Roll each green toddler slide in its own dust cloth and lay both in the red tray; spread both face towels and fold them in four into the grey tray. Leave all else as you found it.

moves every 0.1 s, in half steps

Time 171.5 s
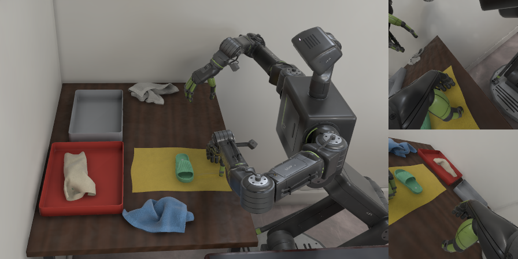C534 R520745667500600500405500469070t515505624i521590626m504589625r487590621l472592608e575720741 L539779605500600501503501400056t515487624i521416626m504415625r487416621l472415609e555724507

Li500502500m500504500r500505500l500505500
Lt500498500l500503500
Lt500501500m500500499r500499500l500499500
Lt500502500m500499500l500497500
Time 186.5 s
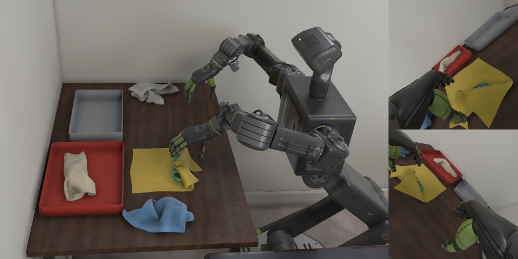C534 R520745667500600500405500469070t515505624i521590626m504589625r487590621l472592608e575721741 L508759598477597499597523503083t515501625i521404626m504403625r487402622l472401605e552688528

L504510494t500484501i500508501m500504500
L504512494502500504500t500496500i500501500m500501500r500505500l500505502
L504514494500498504500t500488500i500506501m500504500
L504514494t499503499i500501499m500505500r500504500l500503501
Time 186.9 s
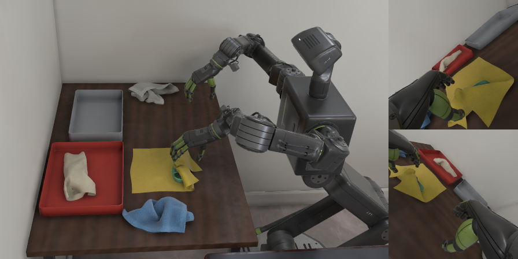C534 R520745667500600500405500469070t515505624i521590626m504589625r487590621l472592608e575721741 L508762597475597499597525505071t515492625i521408626m504405625r487408622l472407608e551690528

L503514497499498503500r500503500l500502501
L502516499502498504500t500503499i500501499m500505500r500504500l500503501e493506508
L502518499t500499500i499500500m500501500
L503518497499500503500t501490500i500504501m500502500r500503500l500503501
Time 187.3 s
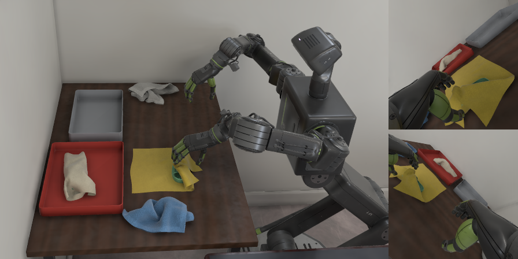C534 R520745667500600500405500469070t515505624i521590626m504589625r487590621l472592608e575721741 L509766597473596499596527506067t515493624i521410625m504411625r487412622l472410609e550691530

L501522497t500496500i500503500l500501500
L499524498t500492500i500506500m500503500r500500499
L497524497t500506500i500500499m500502500r500499500l500499500
L494520496t500508500i500497500m500499500r500497500l500497499
